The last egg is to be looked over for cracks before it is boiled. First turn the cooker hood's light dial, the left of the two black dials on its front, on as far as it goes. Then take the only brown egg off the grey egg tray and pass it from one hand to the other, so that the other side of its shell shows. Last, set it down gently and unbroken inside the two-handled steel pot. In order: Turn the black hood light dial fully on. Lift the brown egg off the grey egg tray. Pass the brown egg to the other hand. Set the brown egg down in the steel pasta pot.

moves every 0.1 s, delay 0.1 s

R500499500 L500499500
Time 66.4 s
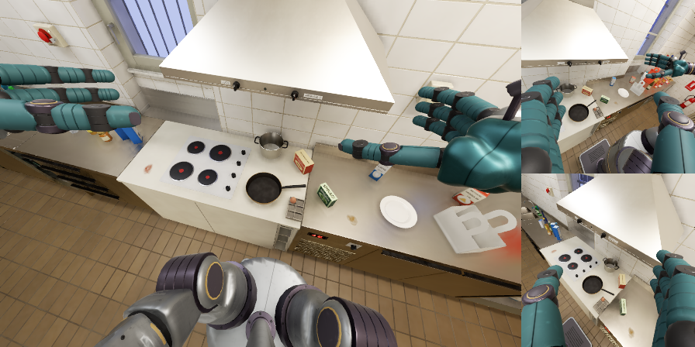C555 R575577338461539583588489547202t500381732i537616735m500616735r463616735e570544163 L430554326577533554563469429202t500620732i537383734m500383734r463383734e424547190

Ri500504499r500504499
Ri500517493r500517493
Ri500527487r500527487
R501499500i500536478r500536478
hold
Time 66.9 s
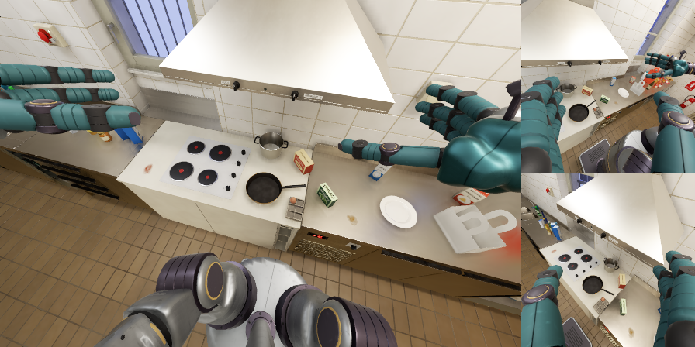C555 R575577338461539583588489547202t500381732i537650718m500616735r463650718e570544163 L430554326577533554563469429202t500620732i537383734m500383734r463383734e424547189

Ri500518487r500518487
Ri500510492r500510492
Ri500506495r500506495
Rt500501500
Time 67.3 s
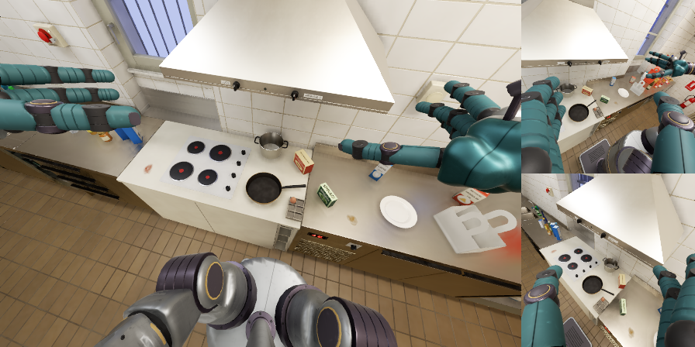C555 R575577338461539583588489547202t500380732i537663707m500616735r463663707e570544163 L430554326577533554563469429202t500620732i537383734m500383734r463383734e424547190

R494498505500501503500t500506500m500494500
R483497512500503507500t500511500m500489500
R473497520499505511500t500511500m500489500
R466497525499506514500t500510499m500489499
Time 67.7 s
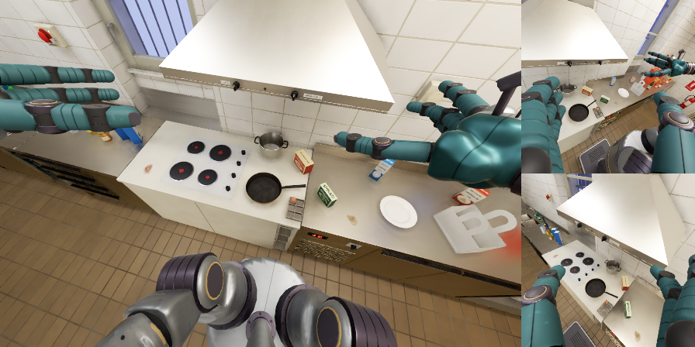C555 R567576345460536584591501542184t500392732i537664707m500604735r463664707e570542165 L430554326577533554563469429202t500620732i537383734m500383734r463383734e423547190

R463497528499508515500t500507500m500489500
R462498529499508516500t500506500m500489500
R464501529500508516500t500506500m500488500
R466504530499509516500t500507500m500489500
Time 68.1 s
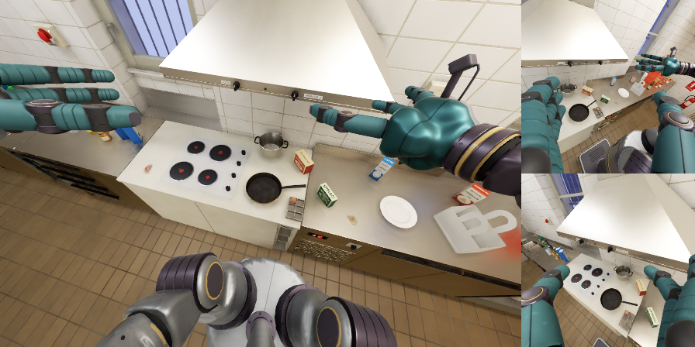C555 R551576358464531588592524530161t500400732i537664707m500589735r463664707e572538171 L430554326577533554563469429202t500620732i537383734m500383734r463383734e424547189

R470508531498510515500t500508500m500489500
R473514533497510514500t500508500m500488500
R476521534495510512500t500508499m500488500
R478526534493510511500t500509499m500488500
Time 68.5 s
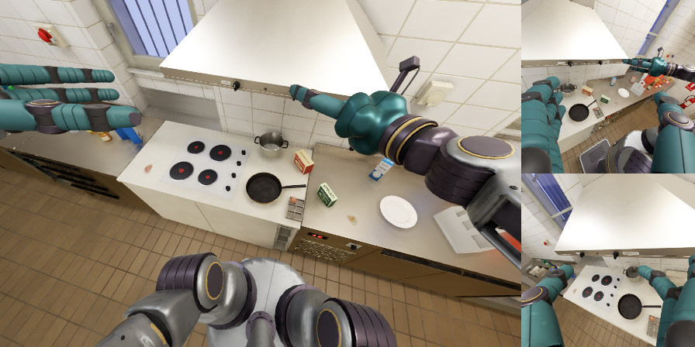C555 R539584373472532590589544512137t500410732i537664706m500575735r463664707e579532186 L430554326577533554563469429202t500620732i537383734m500383734r463383734e424547189

R479526531492509508500t500509500m500488500
R478523526492507505500t500509500m500488500e509486547
R476519523492506503500t500510500m500488500
R469519523490505501500t500511500m500488500
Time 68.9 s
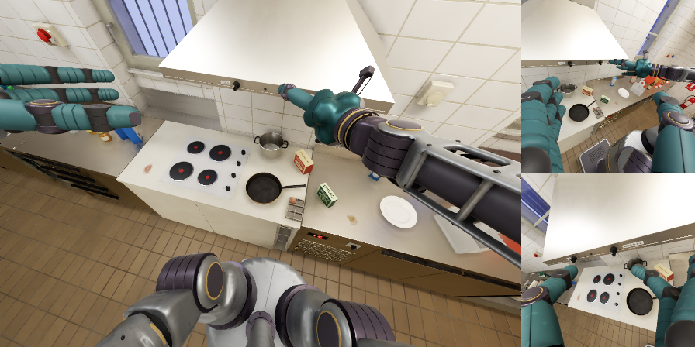C555 R529596385479543588586551495112t500420732i537664706m500560735r463664706e585526208 L430555326577533554563469429202t500620732i537383734m500383734r463383734e424547189

R464517524490504498500t500511500m500488500
R458513525491503494500t500510500m500488500
R454506525493501492500t500510500m500489500
R451500523494500490500t500511500m500495500
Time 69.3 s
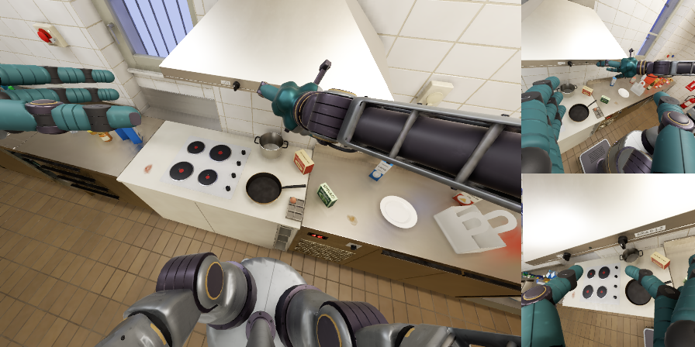C555 R510601396488557582590541484086t500432732i537664706m500546735r463664706e586522236 L430555326577533554564469429202t500620732i537383734m500383734r463383734e424547189

R451498521496500488500t500512500m500496500
R452497519499501487500t500512500
R452497518500502487500t500512500
R453498517501503487500t500512500
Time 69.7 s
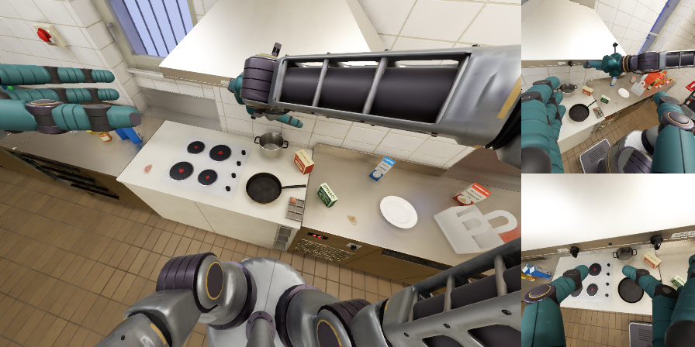C555 R492601403501562578595523480071t500445732i537664706m500544735r463664706e576524267 L430555326577533554564469429202t500620732i537383734m500383734r463383734e424547188

R455499516502503487500t500504499i500498502m500493498r500498502
R460500514503503489500t500502500i500501500m500500499r500501500
R466499511504502490500t500502500i500501500m500499500r500501500
R474498509504502492500t500508499i500495504m500493499r500495504
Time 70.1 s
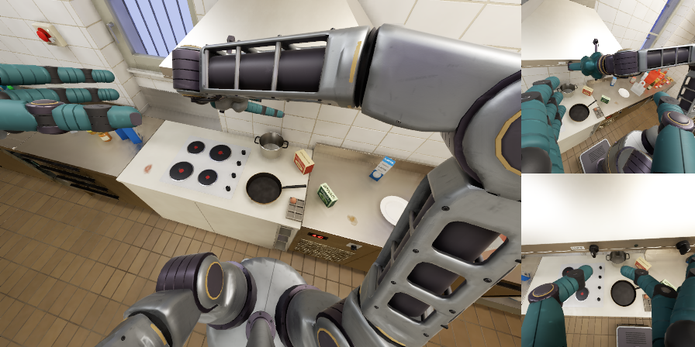C555 R474602410516561578597505475063t500450732i537665706m500542734r463665706e557530288 L430555326577534554564469429202t500620732i537383734m500383734r463383734e425547188

R481498506503501494500t500502500i500499500m500502501r500499500
R490498503503500497500t500501500 L503498497
R499498500502500499500
Ri500502499r500502499
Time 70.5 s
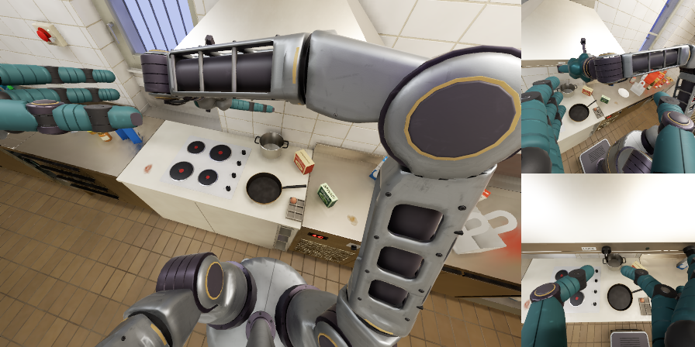C555 R469602412522558578596499473061t500454732i537663707m500543735r463663707e548533293 L431555326577533554563469429202t500620732i537383734m500383734r463383734e425547188

hold
hold
hold
R501497497
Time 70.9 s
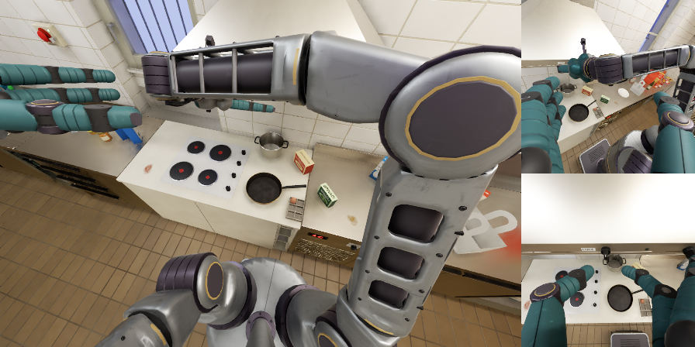C555 R469602412521558579597500474061t500453732i537664706m500543735r463664706e548532293 L430555326577533554563469429202t500620732i537383734m500383734r463383734e425547188

hold
R502497497
hold
hold
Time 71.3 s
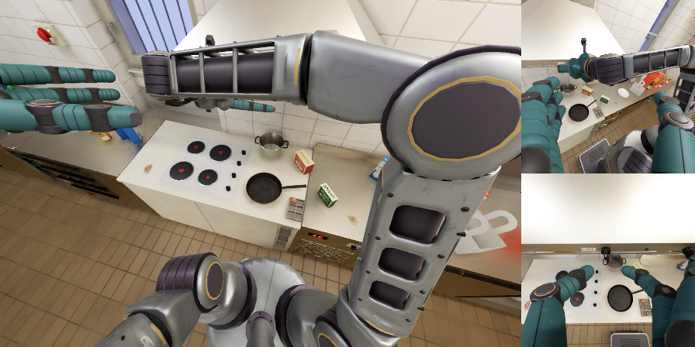C555 R469601412521558579597500474061t500453732i537664707m500543735r463664707e548532293 L431555326577533554563469429202t500620732i537383734m500383734r463383734e425547188

hold
R502501504t500504500m500495500
R502504511
R503506515t500505500m500495500
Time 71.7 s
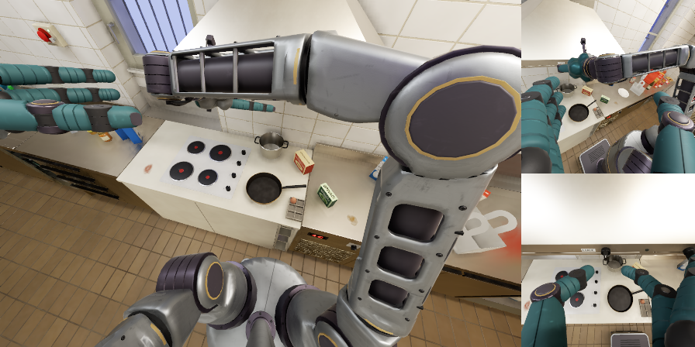C555 R469603415522558579597500474056t500456732i537664707m500540735r463664707e548533295 L430555326577533554563469429202t500620732i537383734m500383734r463383734e425547189

R504506515501499500500t500504500m500495500
R504505513t500504500m500495500
R503503510t500504500m500495500
R503500508t500504500m500495500
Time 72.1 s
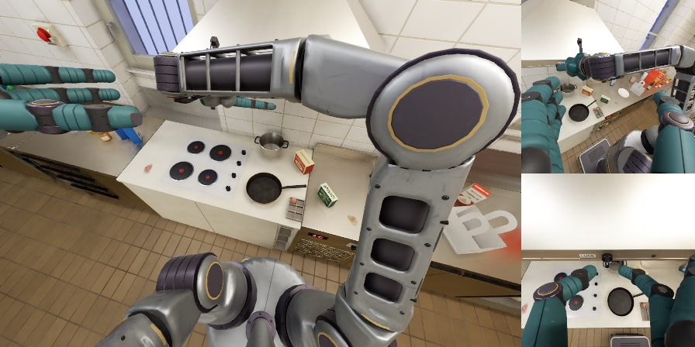C555 R470606421521557579597499474045t500461732i537664707m500534735r463664707e547535298 L431555326577533554563469429202t500620732i537383734m500383734r463383734e425547188

R504499507t500504500m500495500
R504499506t500504500m500495500
R503499505t500504500m500495500
R502499502t500504500m500495500
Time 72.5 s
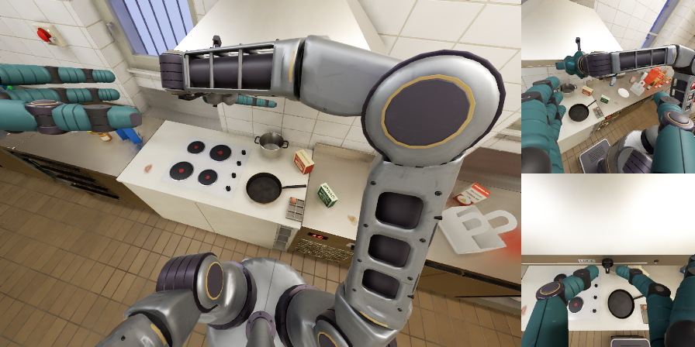C555 R471606425521557579597500474033t500466731i537664707m500527735r463664707e547536299 L431555326577533554563469429202t500620732i537383734m500383734r463383734e425547188

Rt500504500m500495500
Rt500504500m500495500
Rt500504500m500495500
Rt500504500m500495500
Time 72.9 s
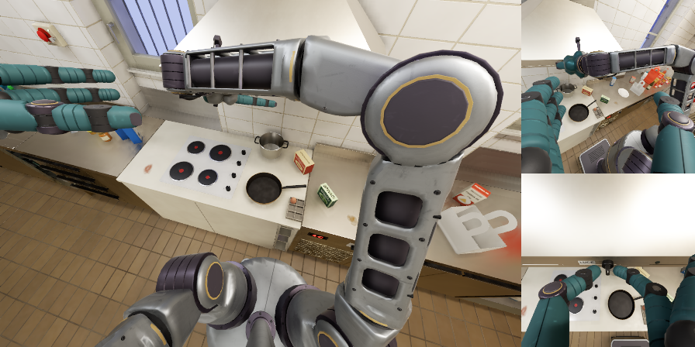C555 R471606425521557579597500475023t500470731i537664707m500521735r463664707e547536299 L431555326577533554563469429202t500620732i537383734m500383734r463383734e425547188

Rt500504500m500495500
Rt500504500m500495500
Rt500504500m500495500
Rt500504501m500499500
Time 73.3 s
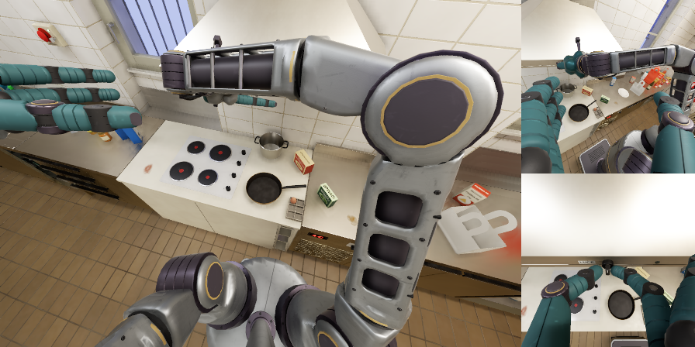C555 R471606425521557579597500475015t500474731i537664707m500517735r463664707e547536299 L431555326577533554563469429202t500620732i537383734m500383734r463383734e425547188

Rt500504501m500501500
Rt500504500
Rt500506500
Rt500506500
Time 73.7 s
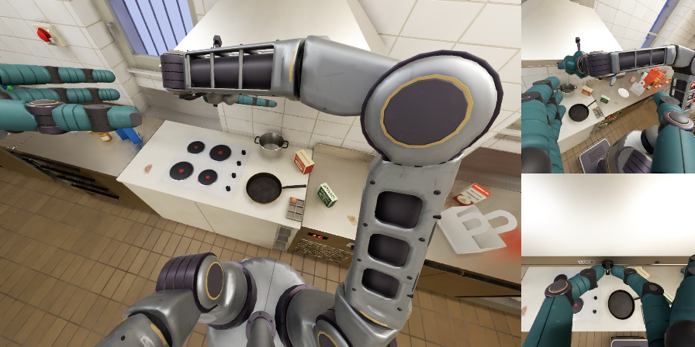C555 R471606425521557579597500475011t500479732i537664707m500518735r463664707e547536300 L430555326577533554563469429202t500620732i537383734m500383734r463383734e425547188

Rt500501500m500498499
Rt500503498i500498502m500491497r500498502
Ri500495504r500495504
Rt500505498i500494505r500494505
Ri500495505m500493498r500495505
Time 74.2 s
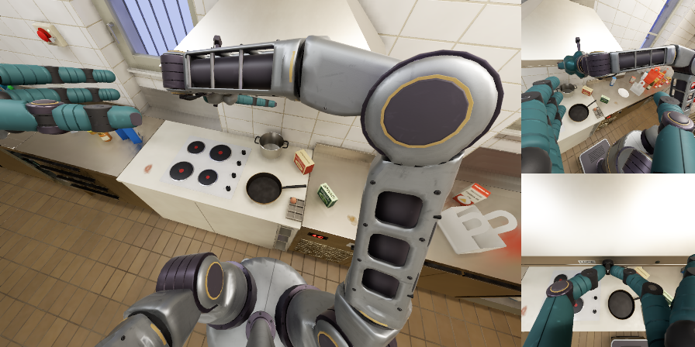C555 R471606425521557579597500475007t500480732i537659711m500515734r463659711e547536299 L431555326577533554563469429202t500620732i537383734m500383734r463383734e425547188

Rt500506498i500490508r500490508
R501498498500500501500t500507498i500490508m500492497r500490508
R502498498502500506500t500507497i500491506m500490496r500491507
R503498498505500512500t500507497i500497502r500497502
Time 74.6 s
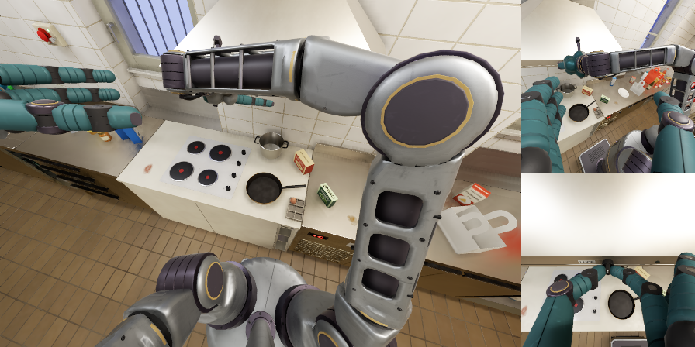C555 R471606425519557580597504474006t500481732i537645722m500515734r463646721e549536299 L431555326577533554563469429202t500620732i537383734m500383734r463383734e425547188

R504498498506500516500t500508497i500499501m500488496r500498501
R504499498506500517500t500509497i500501499m500487495r500497502
R504499498507500517500t500509496m500486494r500496502
R504499498507500517500t500511496i500502499m500485494r500496502
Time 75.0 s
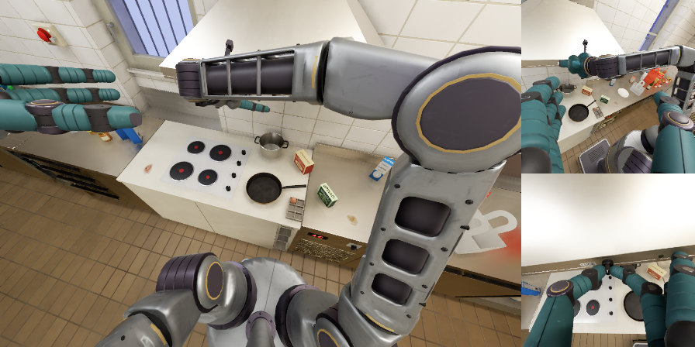C555 R471607425507552585592530475006t500481732i537642724m500515734r463643724e557533294 L430555326577533554563469429202t500620732i537383734m500383734r463383734e424547188

R504499498506499517500t500511495i500498501m500484493
R504499498506500517500t500512495m500483493r500496502
R503499498506500517500i500499500m500482493r500495502
R503499498506500517500t500513495i500498501m500481492r500495502
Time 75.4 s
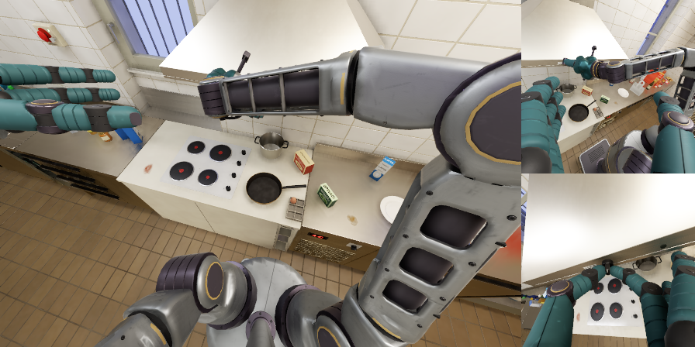C555 R472607425496545589583552478005t500481732i537640725m500515734r463638726e564531289 L430555326577533554563469429202t500620732i537383734m500383734r463383734e424547189

R503499498506500517500t500514494i500496502m500480491r500494503
R503499498506501517500i500494503m500479491r500494503
R503499498506501516500t500515493i500494503m500478490r500494503
R503500498506501516500t500516493i500493503m500477490r500495502
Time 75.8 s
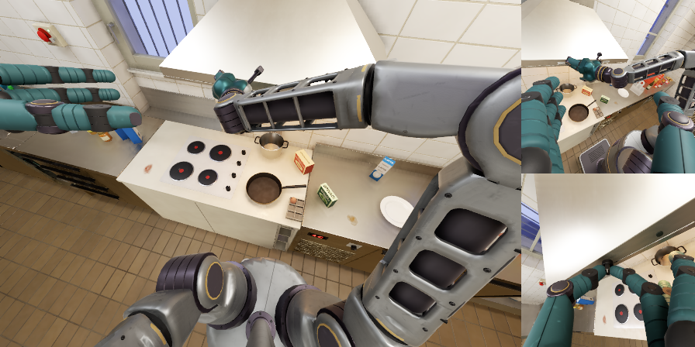C555 R472607425487535593565573482005t500481732i537636727m500515734r463631729e569531289 L430555326577533554563469429202t500620732i537383734m500383734r463383734e424547189

R503500498506501517500i500493504r500496502
R503500498507501517500i500493503r500497502
R503500498507501516500i500494503r500497501
R502500498506500514500
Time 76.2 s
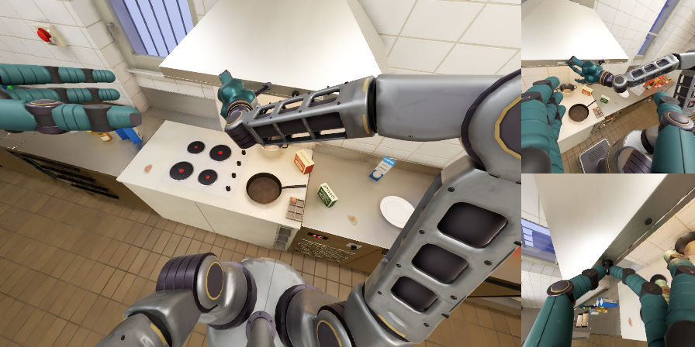C555 R472608425481522596544589488005t500481732i537627731m500515734r463626732e573535293 L430555326577533554563469429202t500620732i537383734m500383734r463383734e425547188

R502499498505500512500
R502499498504500511500
R501498498503500507500
R502498498
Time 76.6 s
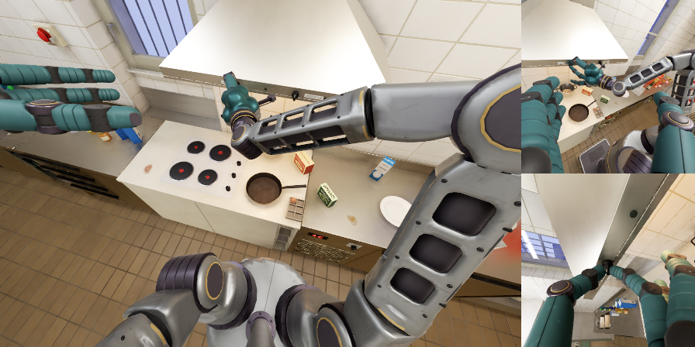C555 R472608425479514597527596492005t500481732i537625732m500515734r463624732e575537297 L430555326577533554563469429202t500620732i537383734m500383734r463383734e424547188

Rt500514494i500499500m500481492r500500501
Rt500515494m500479491
Rt500512495m500483493 L503498499t500497500i500503500m500503500r500503500
Rt500504498i500501500m500494498r500499500 L509499504499500502500t500491500i500509500m500509500r500509500
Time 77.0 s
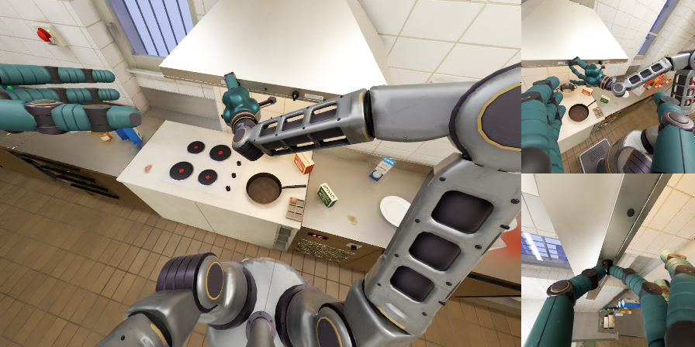C555 R472608425479514597527596492006t500481732i537624732m500515734r463624733e575537297 L431555326577533554563469429202t500619732i537384735m500384735r463384735e425547188

R501498497t500499500m500501500r500500499 L516500510497499505500t500488500i500512500m500512500r500512500
R499498489t500499500 L524501518494498508500t500490500i500511500m500511500r500511500
R497499479501501500500t500498500m500502500 L530502524493498510500t500492500i500511500m500511500r500511500
R498506470500503498500t500498500m500502500 L535504528492499511500t500494500i500511500m500511500r500511500
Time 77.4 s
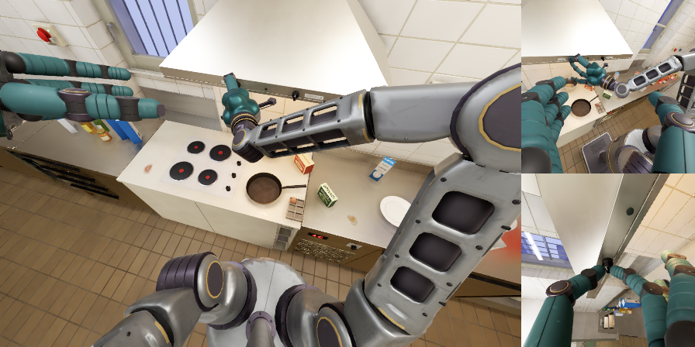C555 R471608419479513597527596493010t500479732i537625732m500517734r463624732e574537296 L441557336571549551569471433175t500605732i537401735m500401735r463401735e429541194

R500515468498506496500t500495500i500511494m500506500r500512495 L537507530492498511500t500494500i500511500m500511500r500511500
R508527482496510493500t500490500i500522488m500511500r500521489 L536510532492498510500t500493500i500511500m500511500r500511500
R519538500495513490500t500485500i500525485m500516500r500522487 L535512533493499509500t500492500i500511500m500511500r500511500
R524544511495513489500t500482499i500521486m500518500r500521486 L534517535493499508500t500491499i500511500m500511500r500511500
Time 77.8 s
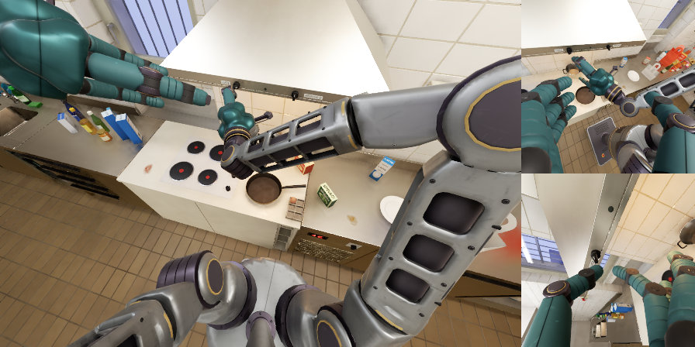C555 R477622415495519598537592484035t500467732i537648720m500530734r463645720e566537300 L456563351560567544574473439153t500596733i537415735m500415735r463415735e433532208

R526545513494512489500t500481499i500517487m500518500r500519486 L533521535493500507500t500491499i500511500m500511500r500511500
R527544510493510489500t500481500i500512490m500518500 L530524532494501506500t500491500i500512500m500512500r500512500
R529542506493508489500t500481500i500508493m500518500r500508493 L528527528495501505500t500490500i500512500m500512500r500512500
R530541502492504489500t500488500r500504496 L527530526495501504500t500490500i500512500m500512500r500512500
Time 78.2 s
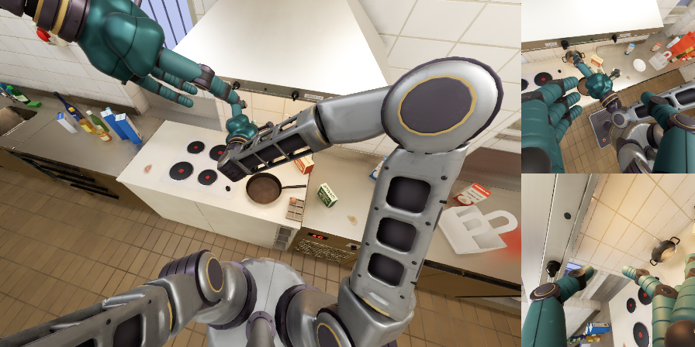C556 R487640419511526596547583472074t500447732i537662708m500550735r463661709e559544309 L466574363554577535576473440131t500587732i537428735m500428735r463428735e433525223

R530542500490501490500t500493500r500503498 L526532524495501503500t500489500i500512500m500512500r500512500
R531542499489499491500 L525534524495502502500t500489500i500505500m500505500r500505500
R533542498489498491500e515509509 L523537524496502501500t500489500i500505500m500505500r500505500
R533540496489496490500e518508507 L521539523496503500500t500489500i500504500m500504500r500504500
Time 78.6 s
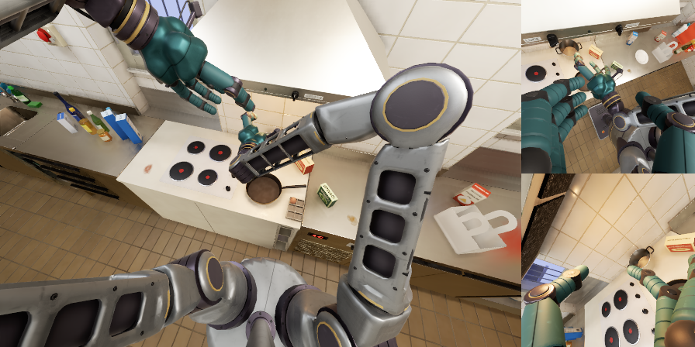C555 R501659420515537592560570462087t500441732i537663707m500556734r463665706e562548314 L476589375552582525575471441109t500575732i537438735m500438735r463438735e429522242

R534539494489496490500e516507504 L521540521495503499500t500489500
R534538490490495490500 L521540518496504498500t500500499i500501500m500501500r500501500
R535537488490495490500 L521541516497504497500t500498500i500503500m500503500r500503500
R535535485490495490500 L522542513498505494500t500498500i500501500m500501500r500501500
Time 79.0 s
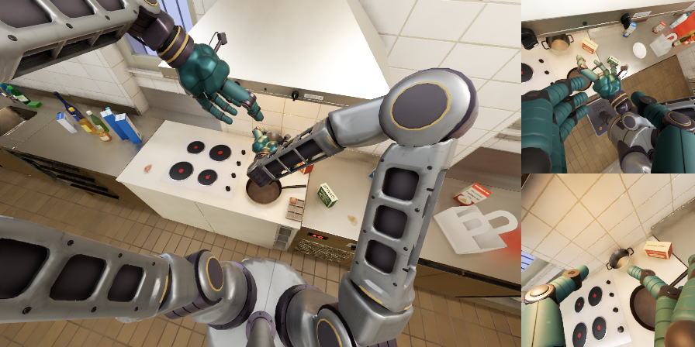C556 R515677417515547587574553458087t500441732i537663707m500556734r463664707e569550315 L485608384555583514570464438099t500568732i537441735m500441735r463441735e423522262

R536535483490495490500 L522542509498505492500t500495500
R536534482490494489500 L518537495501505489500t500495500
R536533480490494489500 L513529479504505486500t500499500
R537529475490494489500 L506516463506504485500t500497500i500501500m500501500r500501500
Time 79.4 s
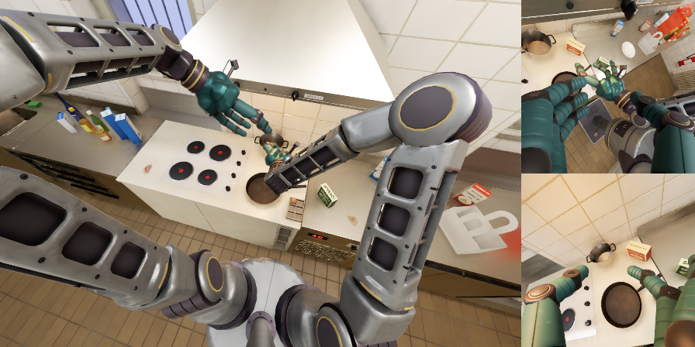C556 R531693410516556582585534460087t500441732i537663707m500556734r463664707e574552315 L494624382568573507557454432094t500564732i537442735m500442735r463442735e419524270

R537527471489493489500 L500506455506503486500i500499500m500499500r500499500
R535524472489492489500 L497500455506502489500
R533522474489493490500 L496498462505502491500
R528519478489494492500 L496498471503502493500e506498486
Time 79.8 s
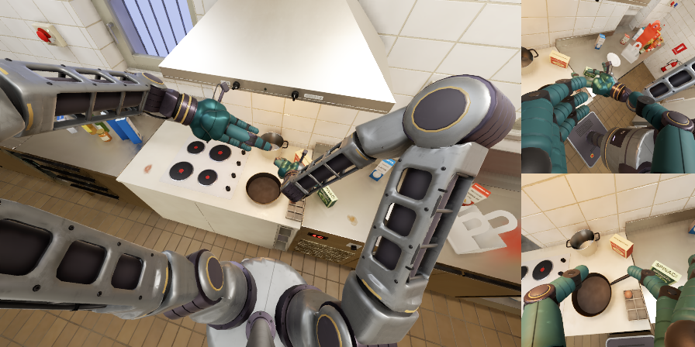C555 R546705400517564575594513468087t500441732i537663707m500556734r463664707e580552314 L494625367580558512546452425092t500562732i537441735m500441735r463441735e422522258

R523515482490495494500 L497498479501502495500
R519512485491496495500 L499498488500502498500
R514508487493497496500
R508503492496499497500
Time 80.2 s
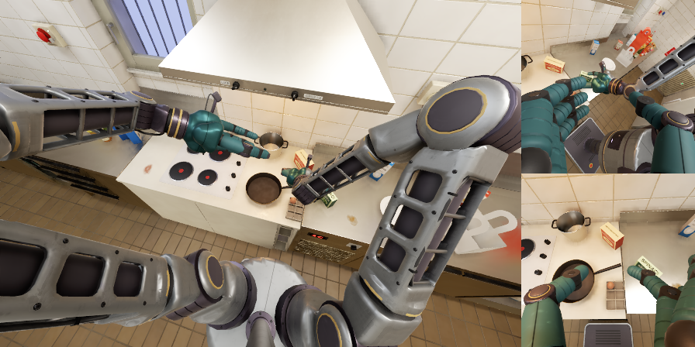C555 R554712393517571568597501475087t500441732i537663707m500556734r463664707e583550310 L493625361583554512543451424092t500562732i537441735m500441735r463441735e424522254

hold
hold
hold
hold
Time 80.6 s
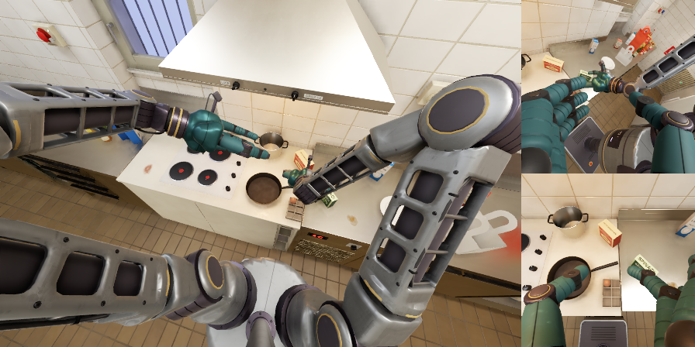C555 R555712392518572567597500475087t500441732i537663707m500556734r463664707e583550310 L493625361583554511542451424092t500562732i537441735m500441735r463441735e424522254

hold
L502498497
L502497496
hold
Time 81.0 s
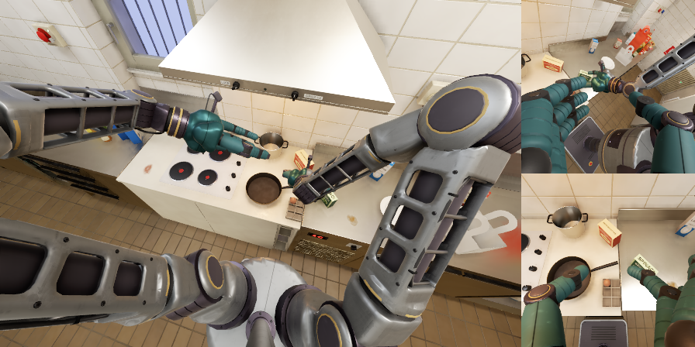C555 R555712392518572567597500474087t500441732i537663707m500556734r463664707e583550310 L493625360583554511542451424092t500562732i537441735m500441735r463441735e424522254

hold
hold
hold
R501500498 L501500498
R501503498e502506501 L501503498e499505504
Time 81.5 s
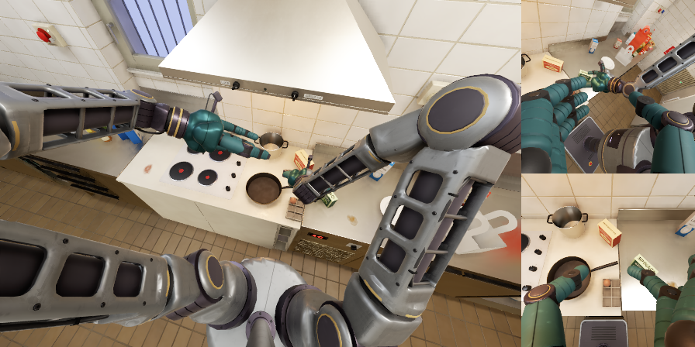C555 R555712392518572567597500474087t500441732i537663707m500556734r463664707e583550310 L493625360583554511542451424092t500562732i537441735m500441735r463441735e424522254

R501507498e502511500 L501507498e499510504
R501512499e501515500 L501512498e499515503
R500516499e500519501 L501516498e499518503
R500520499e500523503 L501520498e499521505
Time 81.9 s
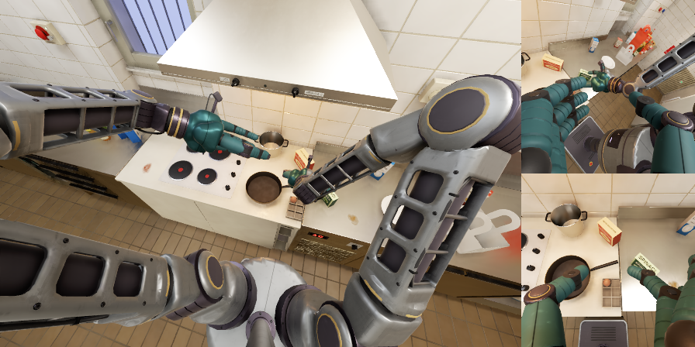C555 R555712392518572567597500474087t500441732i537663707m500556734r463664707e583550310 L493625360583555511542451424092t500562732i537441735m500441735r463441735e424522254

R500524498e501526506 L501523498e498521506
R501523498e501525505 L501523498e498521506
R501519499e501522502 L501520498e498521504
R501517498e500521500 L500518498500500500500e499520503
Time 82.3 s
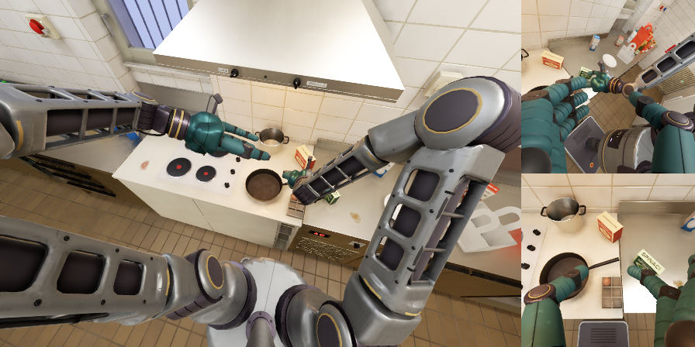C556 R555714392518572567597500474087t500441732i537663707m500556734r463664707e583550311 L493626360583554511542451424092t500562732i537441735m500441735r463441735e423521255

R500518498e500521501 L500518497e499520503
R501519498e500522502 L501519498e499520503
R501518499e500521501 L501518498e499520503
R501519499e501522502 L501519498e499520503
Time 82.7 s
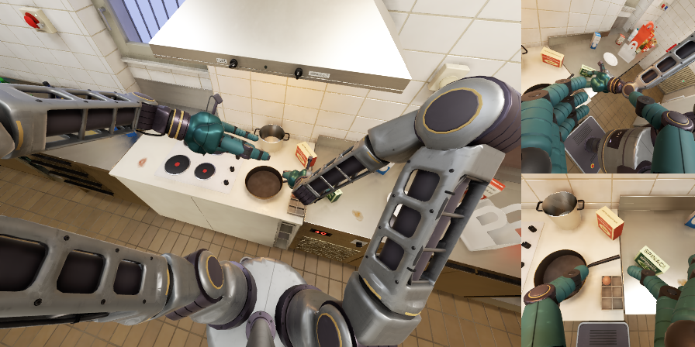C555 R555714392518572567597500474087t500441732i537663707m500556734r463664707e583551312 L493626360583554511542451424092t500562732i537441735m500441735r463441735e423522255

R500519499e501521501 L501518498e499520503
R500518498e500521500 L501518498e499521503
R501518498e500521500 L500519498e499521503
R501519498e500522502 L500520498e499521503
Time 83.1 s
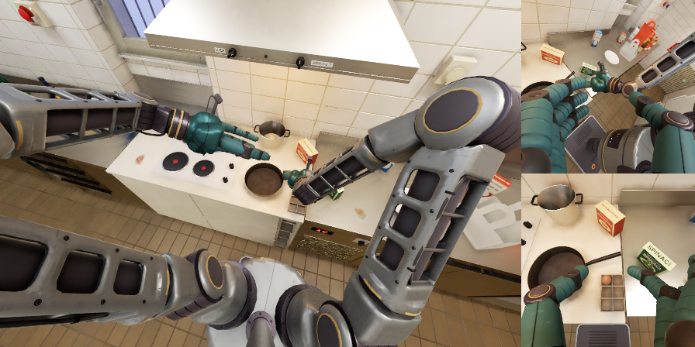C555 R555714392518572567597500474087t500441732i537663707m500556734r463664707e583550312 L493627360583554511542451424092t500562732i537441735m500441735r463441735e423521255

R500519499e501522501 L501518499e499520503
R500519499e501522501 L501518499e499521503
R501519499e500522501 L501519498e499521502
R501519499e500521500 L501519498e500521502
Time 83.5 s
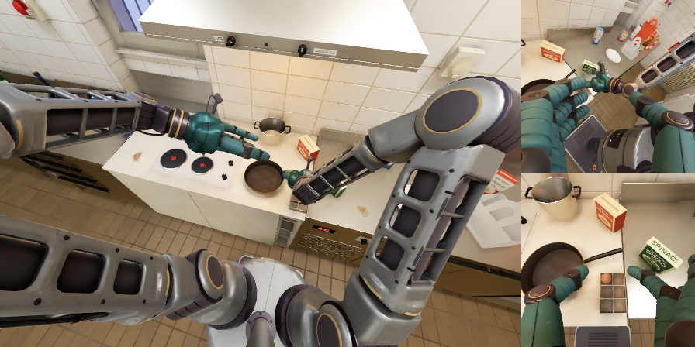C555 R555714392518572567597500474087t500441732i537663707m500556734r463664707e583550312 L493626360583554511542451424092t500562732i537441735m500441735r463441735e423521255

R501519498e500522501 L501519498e500521503
R501519498e501522501 L501520498e499521503
R500519499e501522501 L501519498e499521503
R500518499e500521501 L501518498e499521502
